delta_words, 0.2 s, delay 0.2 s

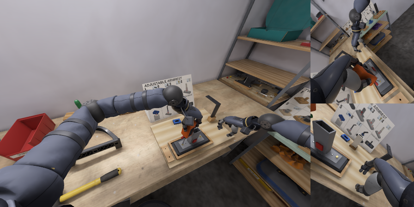R 409 526 353, 0 100 0, -39 0 92, 38, tips 15 20 124, 24 73 126, 6 74 125, -10 40 66, -21 39 60. L 165 413 302, 0 100 0, -97 0 -24, 34, tips 25 -22 124, 19 -73 126, 3 -69 124, -12 -65 120, -28 -67 109. Base. Head 7 41. Camera 645, 0 66 75, 100 0 0

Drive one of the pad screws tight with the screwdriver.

R right 0 close 1t500501500i500500500m501500500r500500500l500500500 L right 1 up 2 ccw 15 close 13t484458482i501529491m502512495r501501501l500500500 B500500500
